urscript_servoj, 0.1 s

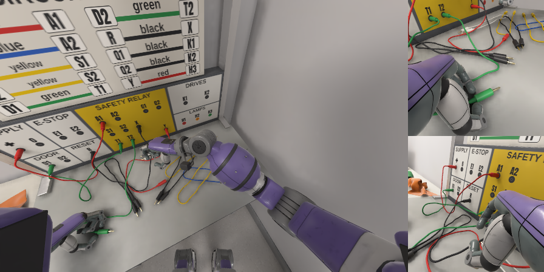R joints 45 10 -52 100 59 -51 -8, 363 189 916, -21 51 -84, 46 80 37, 11, tips 17 28 107, 17 66 108, 6 43 74, -10 40 66. L joints -37 26 38 113 95 -59 -40, 164 337 817, -7 -49 -87, -99 15 -1, 10, tips 18 -29 106, 18 -65 107, 6 -43 74, -10 -40 67. Torso joints 479. Base. Head 0 52. Camera 137 0 1362, 62 0 -79, 0 -100 0
servoj([0.7900, 0.1754, -0.8994, 1.7385, 1.0298, -0.8832, -0.1347]) # right
rq_move(225) # right
set_thumb([0.017, 0.028, 0.107]) # right
set_index([0.017, 0.066, 0.108]) # right
set_middle([0.006, 0.043, 0.074]) # right
set_ring([-0.010, 0.040, 0.066]) # right
servoj([-0.6455, 0.4468, 0.6613, 1.9709, 1.6607, -1.0250, -0.6974]) # left
rq_move(229) # left
set_thumb([0.018, -0.029, 0.106]) # left
set_index([0.018, -0.065, 0.107]) # left
set_middle([0.006, -0.043, 0.074]) # left
set_ring([-0.010, -0.040, 0.067]) # left
set_torso([0.479])
set_base([0.000, 0.000, 0.0000])
set_head([-0.0006, 0.9075])

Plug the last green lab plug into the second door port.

servoj([-0.6487, 0.4347, 0.6553, 1.9775, 1.6457, -1.0109, -0.6891]) # left
rq_move(232) # left
set_middle([0.006, -0.043, 0.073]) # left
set_ring([-0.010, -0.040, 0.066]) # left
